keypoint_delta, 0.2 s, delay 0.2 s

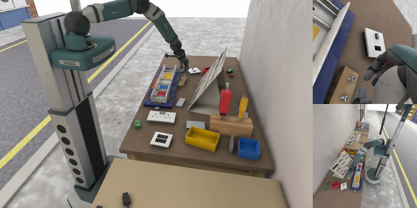R 184 630 1372, 10 96 -26, 56 16 81, 8, tips 17 31 106, 18 63 108, 6 44 74. Base. Camera 688, -2 54 84, 100 3 0

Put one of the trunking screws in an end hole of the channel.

R509499503479498492485503498i499500500m500500500
